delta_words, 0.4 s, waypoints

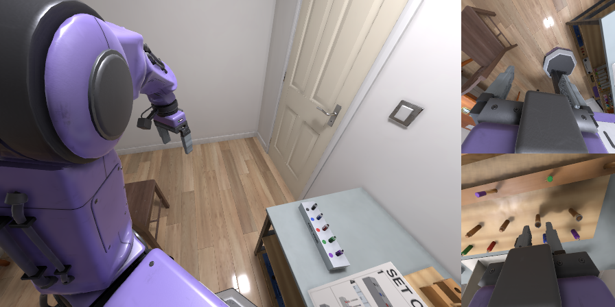R 690 670 -219, 0 100 0, 22 0 -98, 32. L -185 336 412, 0 100 0, 86 0 -51, 94. Base. Camera 758, 0 68 73, 100 0 0

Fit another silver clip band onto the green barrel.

R down 10 away 1 tipaway 0 L right 0 B500500500
